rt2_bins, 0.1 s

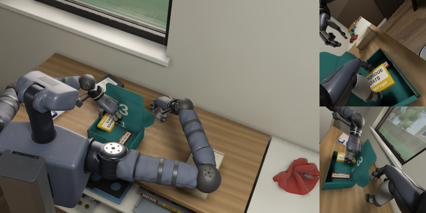R 449 -321 1007, 15 14 -98, 72 67 21, 45, tips 15 17 124, 24 77 125, 6 77 125, -10 40 66, -21 39 59. L 463 -94 897, 13 -3 -99, 24 97 0, 65, tips 15 -4 125, 24 -84 126, 6 -84 125, -10 -42 56, -22 -42 51. Base. Camera -668 -455 2160, 71 8 -70, 20 -98 8

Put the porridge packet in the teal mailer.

0 128 128 128 128 128 128 135 128 128 128 128 128 128 128 128 128 128 128 128 128 128 128 127 128 114 128 128 128 121 128 128 128 128 128 128 128 128 128 128 128 128 128 128 128 128 128 128
